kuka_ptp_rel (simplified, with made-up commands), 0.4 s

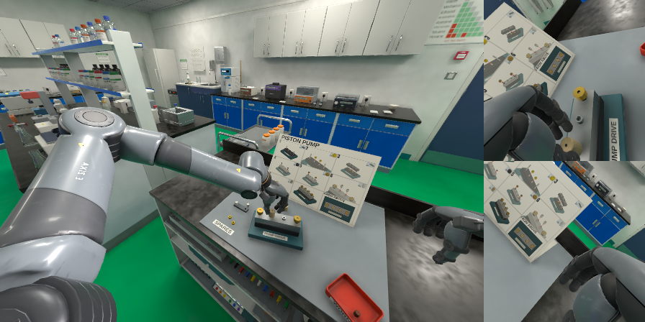R joints 52 103 -43 116 -95 59 -143, 515 -281 225, 0 0 -100, 100 0 0, 57, tips 17 10 124, 27 83 125, 6 84 125, -16 84 121. L joints 101 70 -108 120 81 -33 31, 556 95 126, -6 6 -100, -70 71 8, 26, tips 17 -25 124, 25 -68 125, 6 -68 125, -13 -40 66. Torso joints 607. Base. Camera 132 36 585, 78 34 -52, 40 -92 0

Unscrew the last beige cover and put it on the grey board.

R: PTP_REL {A1 0.00, A2 0.12, A3 0.03, A4 -0.03, A5 0.17, A6 -0.04, A7 -0.12}
L: PTP_REL {A1 -9.22, A2 -3.06, A3 15.54, A4 -11.71, A5 32.44, A6 -12.17, A7 -57.38}
